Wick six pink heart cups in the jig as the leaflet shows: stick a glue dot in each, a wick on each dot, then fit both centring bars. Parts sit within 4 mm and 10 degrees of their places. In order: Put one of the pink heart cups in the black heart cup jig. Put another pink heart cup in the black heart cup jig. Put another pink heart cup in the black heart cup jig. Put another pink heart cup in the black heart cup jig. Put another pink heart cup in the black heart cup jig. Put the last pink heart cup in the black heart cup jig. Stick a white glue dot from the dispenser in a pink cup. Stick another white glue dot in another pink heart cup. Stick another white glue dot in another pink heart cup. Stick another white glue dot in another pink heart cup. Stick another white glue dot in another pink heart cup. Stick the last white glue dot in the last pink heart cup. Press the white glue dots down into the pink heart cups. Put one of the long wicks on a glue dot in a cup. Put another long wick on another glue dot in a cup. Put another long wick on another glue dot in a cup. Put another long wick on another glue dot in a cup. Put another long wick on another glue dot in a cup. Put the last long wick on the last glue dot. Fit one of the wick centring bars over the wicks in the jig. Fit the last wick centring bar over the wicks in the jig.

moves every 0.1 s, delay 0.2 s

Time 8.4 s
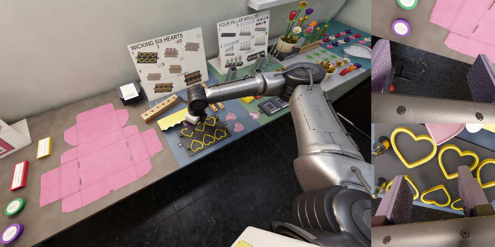C559 R511640333500600500554500584056e590577333 L348595262500600500580500560094e378560187

R493502508501519500500
R496504505501513500500
R498509504500507500500
R498513503
R499510501
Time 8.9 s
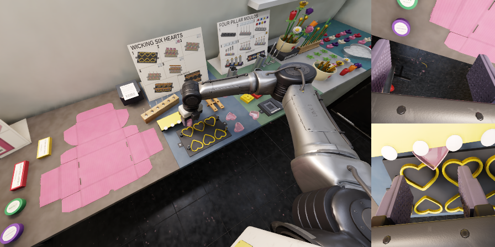C559 R505641340500600501587500550056e585578334 L348594262500600500580500560094e378559187

R499503500500500500500
R500500500
hold
hold
R500504500
R501509500
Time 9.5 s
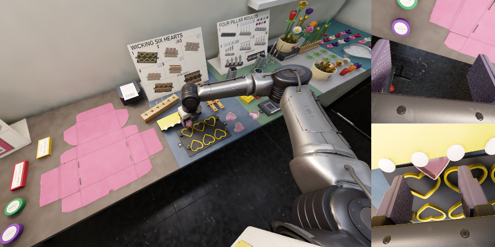C559 R505645341500600500588500548056e584580334 L348595262500600500580500560094e378559187

R501512500
R501512500
R500511500
R500510500
R500506500
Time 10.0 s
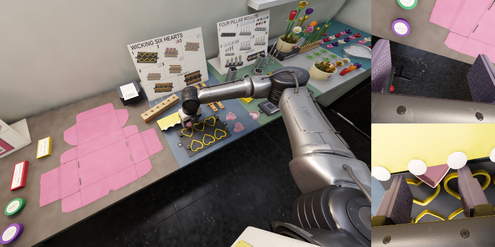C559 R505649341500600500588500548056e583582334 L348595262500600500580500560094e378559187

hold
R500500500
hold
R500500500500500500497
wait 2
R500500500500500500497
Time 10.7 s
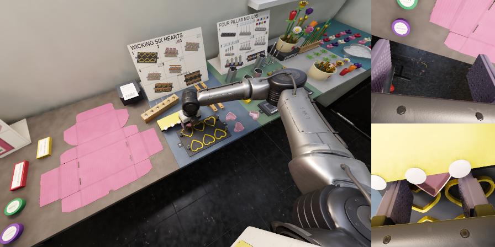C559 R505652341500600500588500548056e583583334 L348594262500600500580500560094e378559187

R500500500500500500497
R500500500500500500497
R500500500500500500497
R500500500500500500497
R500500500500500500497
